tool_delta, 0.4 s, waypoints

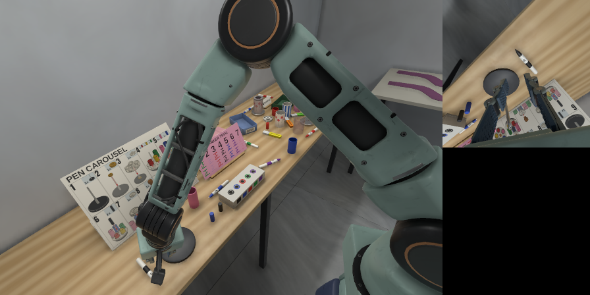R -222 607 334, -28 93 25, -90 -17 -40, 38. Base. Camera 1491, -5 60 80, 100 8 0

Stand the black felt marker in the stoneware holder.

R521530529498491449500
